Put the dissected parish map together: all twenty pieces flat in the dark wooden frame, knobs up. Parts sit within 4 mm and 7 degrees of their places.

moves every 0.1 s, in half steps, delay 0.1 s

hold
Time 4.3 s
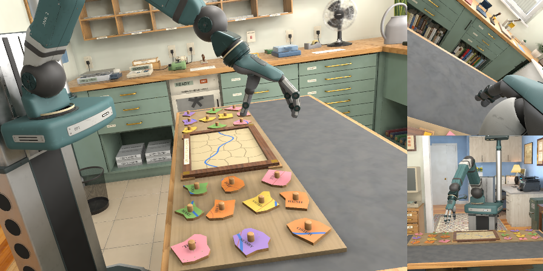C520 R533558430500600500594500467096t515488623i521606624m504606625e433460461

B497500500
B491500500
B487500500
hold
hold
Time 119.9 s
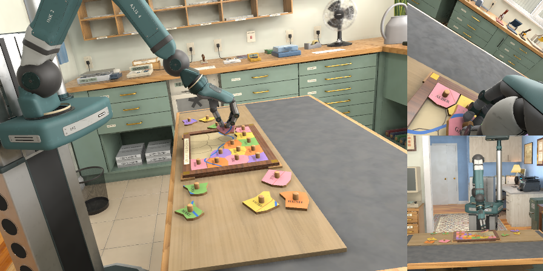C520 R508581487503599514599500483005t515537625i524557625m506558625e428456480

hold
hold
hold
R500500502496494500500
R498502506494490502500
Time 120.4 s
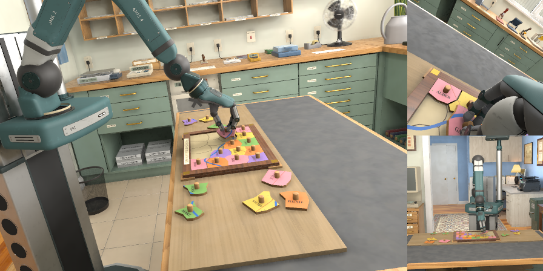C520 R508583486502599514599500484005t515537625i524557625m506558625e430458479

R498508506494492502500
R500512502498496500500
R502514502
R500514504
R500514506
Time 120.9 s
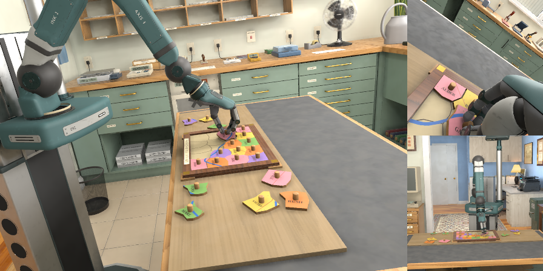C520 R508586487501599511599500489005t515537625i524557625m506558625e431459480

R502512506500498500500
R502508504
R500506502
R502502498t499503499i500499500m500499500
R504500496
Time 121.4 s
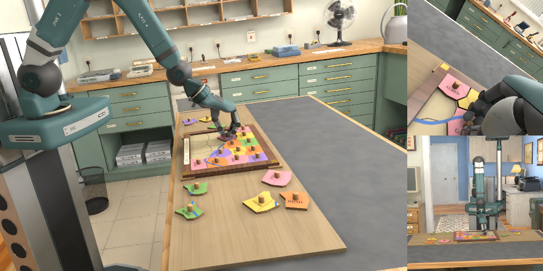C520 R509588488501599511599500490005t515537624i524557625m506557624e434461480

R506500496500502500500
R504500496
hold
hold
hold
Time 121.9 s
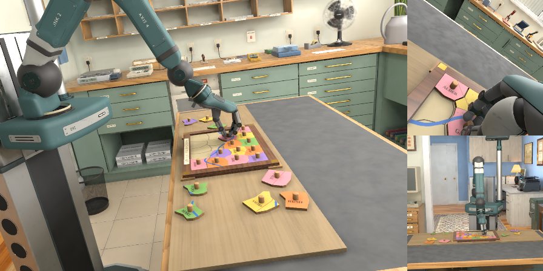C520 R510588487501599511599500489005t514538624i524557625m506558625e434461480

Rt500502500
R500500500500498500500t501500500i500499500m500499500
Rt500498500i500502500m500502500
R500496500t500496500i500504500m500504500
R500480496500500500500
R497464488t500497500i500502500m500502500
R484466459498506500500
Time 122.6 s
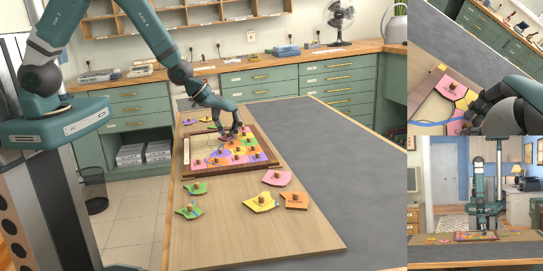C520 R510587487501599510599500489011t514534625i524561625m506561625e433460480

R474478427494508500500
R469490407492510502500
R465498402490510502500
R465500398488508503500t501500500
R465500396488508503500
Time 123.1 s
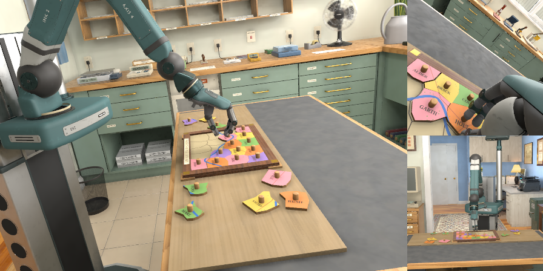C520 R504581470501600505598500482013t514533625i524561625m506561625e426456473

R465500394486508503500
R463500396486506505500
R463500396486506505500
R465500394486508505500
R465500394488510503500
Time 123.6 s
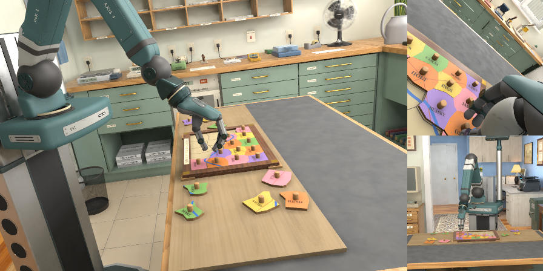C520 R495581443498600494597500476013t515533625i524561625m506561625e422454465

R465502394488510503500
R465506402490510502500
R470510415494510502500
R479518443496508502500
R488524469
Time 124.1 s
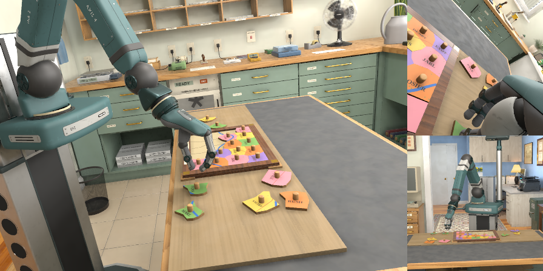C520 R487583419495599486595500468013t515533625i524561625m506561625e420456456

R495518486498502500500
hold
R498500498
hold
R500502500
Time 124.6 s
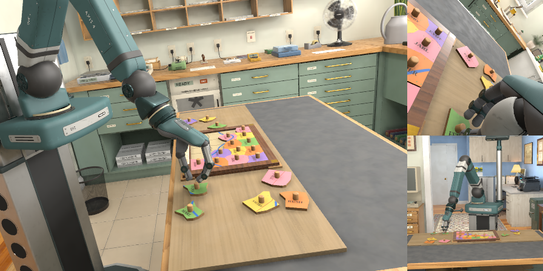C520 R486586415495599485594500466013t515533625i524561625m506561625e422458453

R500510500
R500518500t500505500i500496500m500496500
R500520500
R500520500t500505500i500495500m500496500
Rt500505500i500495500m500496500
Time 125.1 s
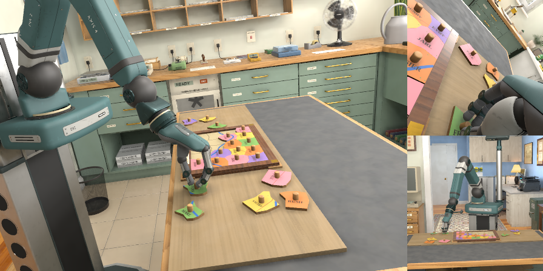C520 R486589415495599485594500466006t515536625i524558625m506558625e424459451

R500504500t500501499i499500500m500501500
Rt500505498i499499499m500499499
hold
hold
R500498500t500503499
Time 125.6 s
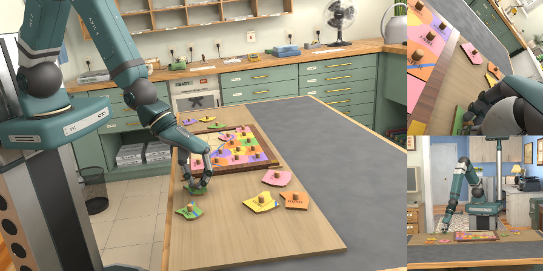C520 R486590415495599485594500466004t515538624i524557625m506558625e425460451

R500480500
R500458504
R503442524502498500500
R506442550504496500500
R512462576508494498500
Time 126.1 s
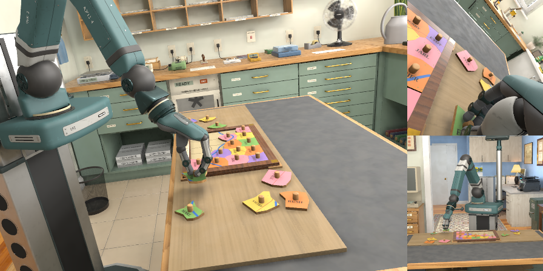C520 R486582418495599486594500467004t515538624i524557625m506558625e420456454

R517484595512496495500
R519496605516498495500
R519500609518498495500
R517500609518498495500
R518500611518498493500
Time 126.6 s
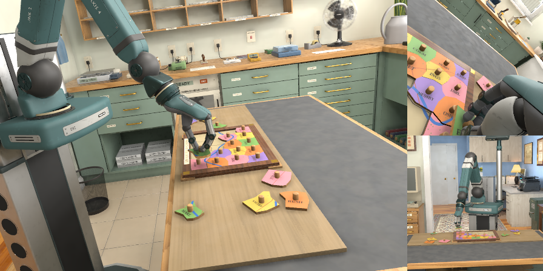C520 R490578443499600497595500470004t515538624i524557625m506558625e417452465

R520500611518498493500
R519504609516496495500
R517514597512492497500
R514526581510492498500
R509534552
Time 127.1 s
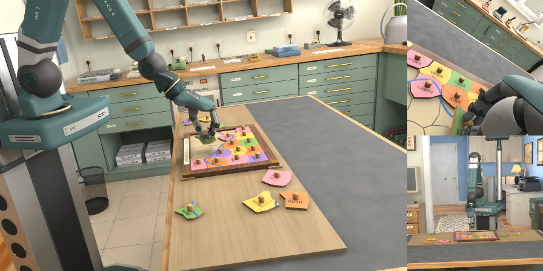C520 R494580468502600510597500474004t515538624i524557625m506558625e419451473

R505536522
R502528506
R500520504
R500514506500498498500
R500512508
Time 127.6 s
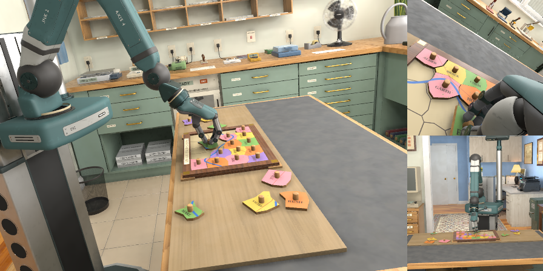C520 R494587473503599512597500475004t515538624i524557625m506558625e426455474

R502508506500498500500
hold
R500500500
hold
hold
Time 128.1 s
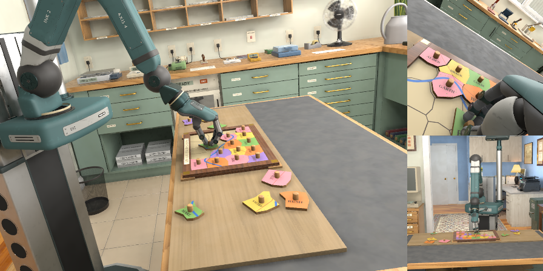C520 R495588474503599511597500476004t515538624i524557625m506557625e428457474

Rt500501500i500499500m500499500
R500500500500498500500t500499500i500501500m500501500
R502498500t500497500i500503500m500504500
R502498500498498500500t500497500i500503500
R502498500494490502500
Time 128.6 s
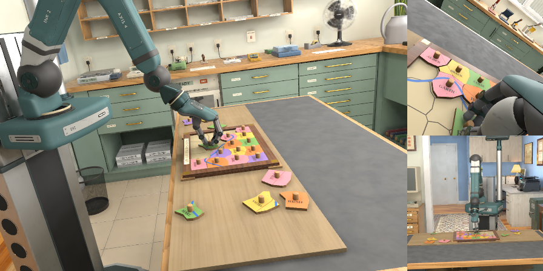C520 R495588474503599511597500477008t515536624i524559625m506560625e428457474

R500500502488482503500t500498500m500500501
R500500502484476503500t500498500i500501500
R500500504480472503500m501500500
R500500504480470501500m500501500
R500500504480470501500t500505500i500495500m500495500
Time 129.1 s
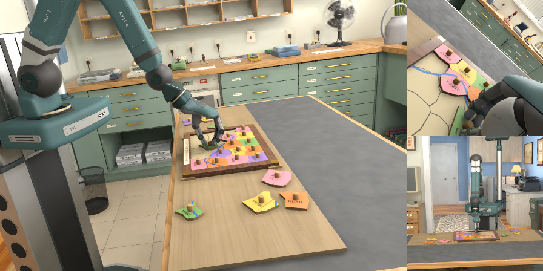C520 R495588474500600498600500496013t515533624i524561625m507561625e428456475

R498502502482474501500m500495500
R500502502484478499500t500505500i500494500m500494500
R500500502490486499500t500501500i500494500m500494500
Rt501504499i499498499m500499499
Rt501505498
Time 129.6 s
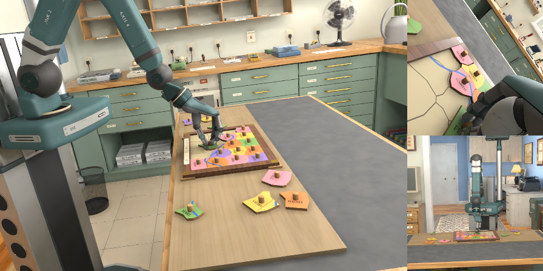C520 R495588474502599485599500514005t515535625i525555626m507555626e428456476

hold
Rm500499499
R500498500
R500478500
R502458506
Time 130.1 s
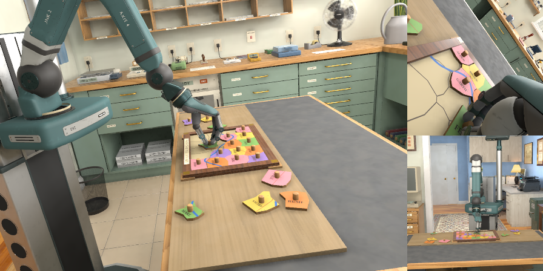C520 R495588474502599485599500514005t515537624i524557625m507556625e427456476

R519452529506500500500
R539460558510500501500
R554478579516504503500
R558494587520508503500
R556506585520508501500
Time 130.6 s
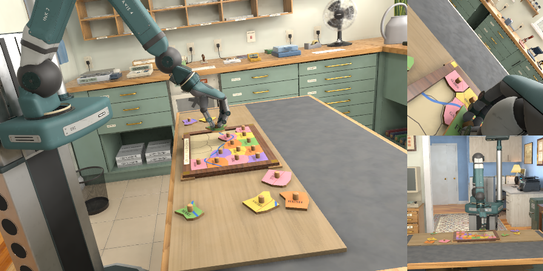C520 R503579487500600494599500513004t515537624i524557625m507556625e423454480

R548516576516506501500
R528528549
R511534521
R502524506
hold
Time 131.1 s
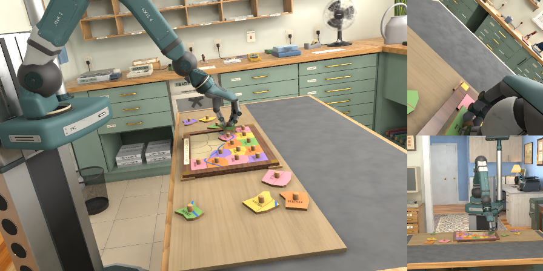C520 R511585500499600503600501509004t515537624i524557625m507556625e432460485

R498502502
hold
Rt499503499
hold
hold
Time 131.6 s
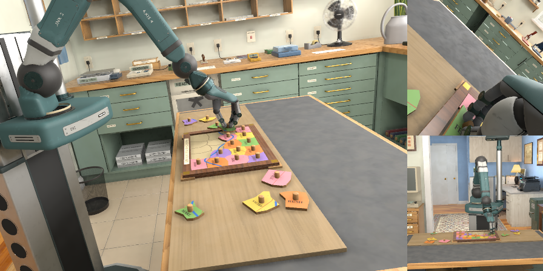C520 R511585500500600503600500509005t515537624i524557625m507556625e433460485

hold
R502502500
R502508500
R500512500
R498512502500498500500
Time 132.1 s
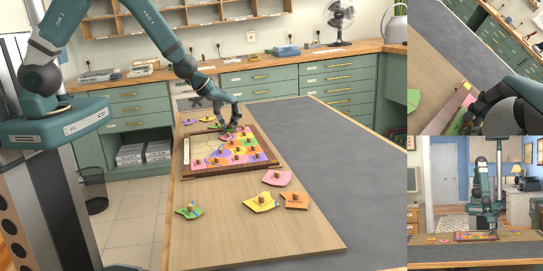C520 R511586500499600503600500509005t514537624i524557625m507556625e433461486

R498512502
hold
R500506500
R502502502
R504500502
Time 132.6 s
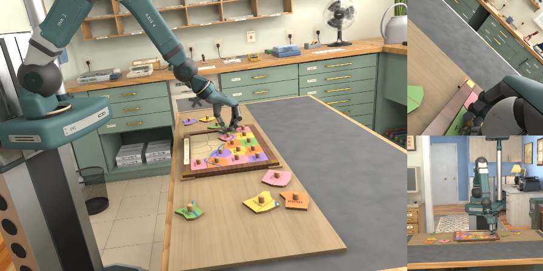C520 R511589501499600503599500510005t514537624i524557625m507556625e435462486

hold
R502500500
hold
hold
Rt501503499
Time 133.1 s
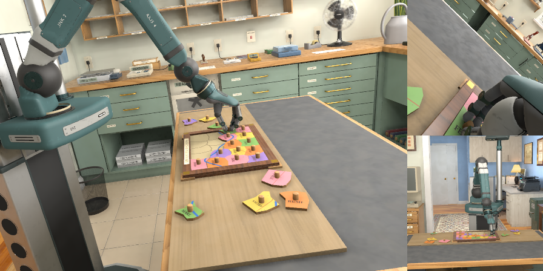C520 R512589501499600503599500510005t514536624i524557625m507556625e435463486

R500500500498498500500t500501500i500499500m500499500
Rt500499500i500501500m500501500
R500496498t500497500i500504500m500504500
R500478494t500497500
R501462486500502498500
R502464452498508498500m500502500
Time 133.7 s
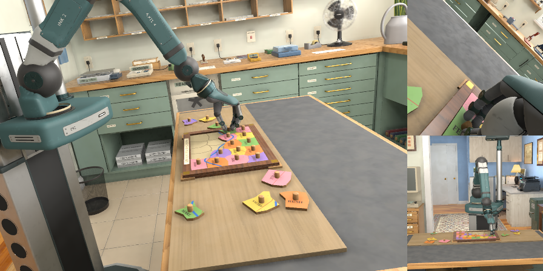C520 R512587500499600502599500511010t514534624i524560625m507559625e434462486

R504478416498514500500
R507490392496518500500
R508496385494516500500t501499500
R506500382492514500500
R506502380492514500500
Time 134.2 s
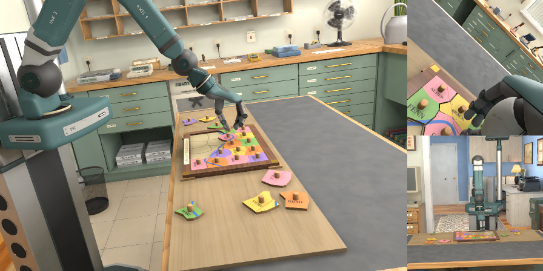C520 R513581480500600499600500500013t515533624i524561625m507561625e431459478

R506500380492514500500
R506500380492512500500
R506500380492512500500
R506500380492512502500
R506500380490510502500
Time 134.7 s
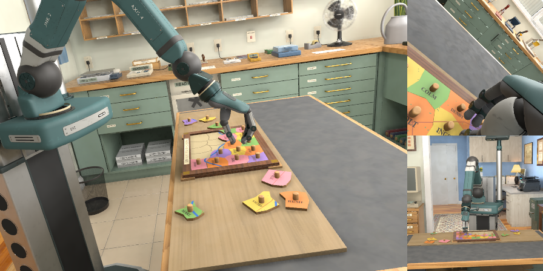C520 R516582450499600492599500488013t515532624i524561625m507561625e432461467

R504500380490510500500
R504500380492510500500
R504500382492510500500
R506500382492510500500
R504500384492510502500
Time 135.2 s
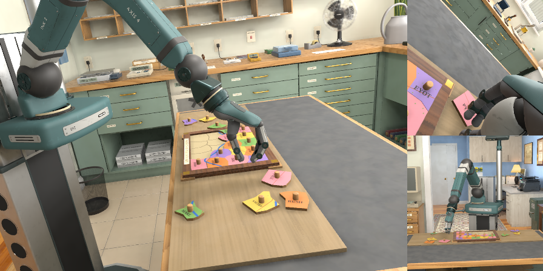C520 R518582420497599486598500478013t515532624i524561625m507561625e435466455

R504504390494510502500
R503510402496508500500
R503518432496506500500
R500524464
R499518486
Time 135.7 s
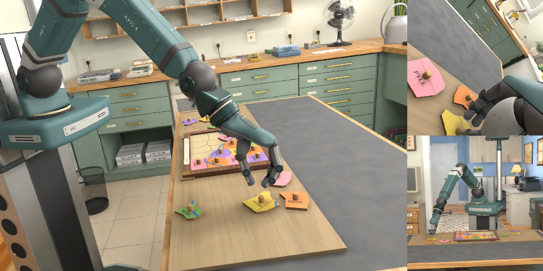C520 R520584395494598482596501471013t515532624i524561625m507561625e437474444

hold
hold
hold
R500510500
R498520500t500505500i500495500m500496500
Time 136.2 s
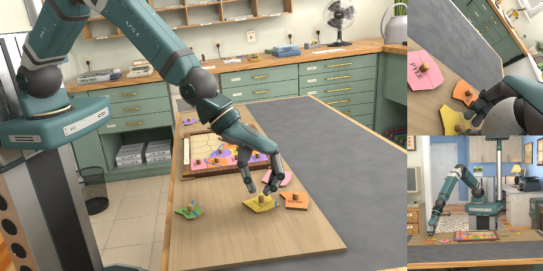C520 R520586393494598481596500471013t515532624i524561625m507561625e438475443

R498522500
R500518500i500494500m500496500
Rt500504500i500494500m500496500
Rt500501499i500499499m499500500
Rt500504498i499499499m500499499
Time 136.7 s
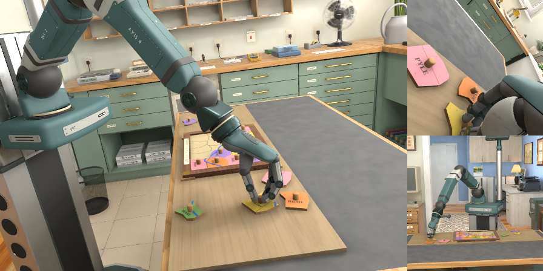C520 R520590393494598481596500471005t515535625i524555626m507557625e439478442

hold
R500502500t501505499i499498499m500497499
R500498500
R496480504502502500500
R492460508504504498500
R479458525510512496500
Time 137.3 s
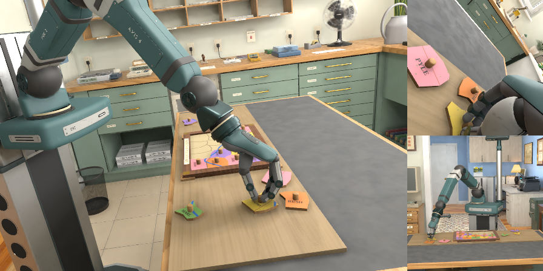C520 R520589394494598482595500470004t515536624i524555625m506556625e439477442

R466468540516522493500
R462482546522528491500
R464492542521530489500
R466500540521530489500
R466502540521530489500
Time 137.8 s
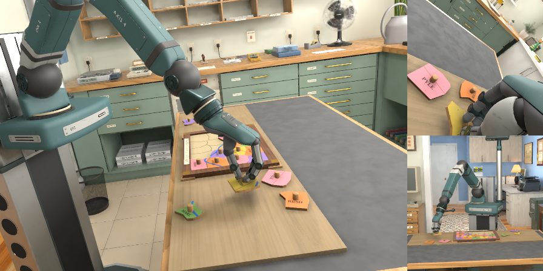C520 R512582403499600496588499453004t516536624i524555625m506556625e432467447

R466504542519528487500
R466508544515524487500
R474518533512516491500
R485524521506508496500
R494524508
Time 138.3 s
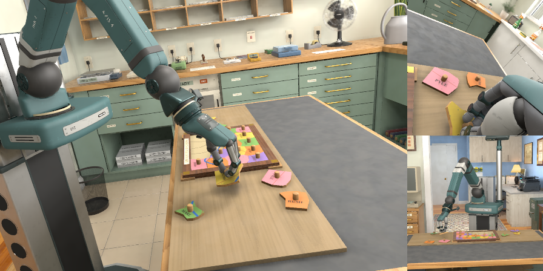C520 R504584414510599511575499434004t516536624i524555625m506556625e428462451

R500518504
R502514504t499504499i500498500
R504512506500498502500
R504512506
R504512504
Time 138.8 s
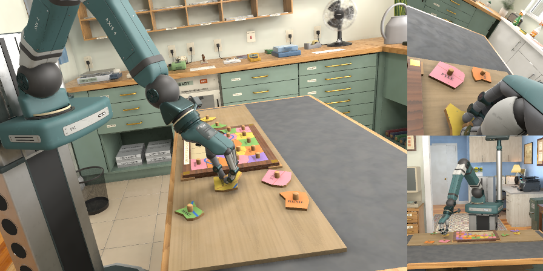C520 R504589415511599512575500434004t515536624i524555626m506556625e431465450

R502508502
hold
hold
Rt500503499
R500502500498498500500t500501500i500499500m500499500
R500500500t500499500i500501500m500501500
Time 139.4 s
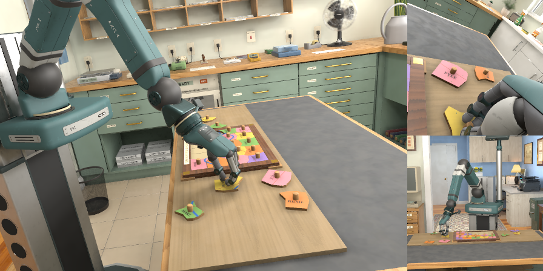C520 R504590416510599512575500434004t515536624i524555626m506556625e432466450

R498500500t500497500i500504500m500504500
R498500502496492504500t500496500i500505500m500505500
R500500502490482508500
R502500502485474511500t500499500i500504500
R502500502483470513500i500502500
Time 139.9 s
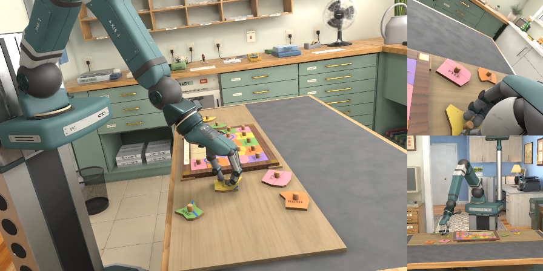C520 R504590416506600507581500441013t515532625i524560626m506561625e432465450

R502500504483470511500
R504500504482470509500t500506500i500494500m500496500
R502500504482472509500
R502500504484476507500t500506500i500493499m500495500
R500500502490486504500i500493499m500495500
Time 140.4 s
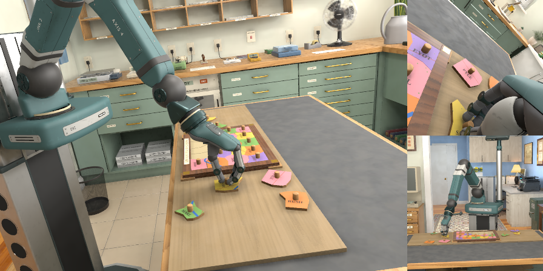C520 R504590416497600491593500464006t515536625i524557626m506558625e432466451

R500500502496494502500t500503499i499498499m500499500
Rt501505498i499498499m500499499
R500502500
hold
R500498500
R500480500
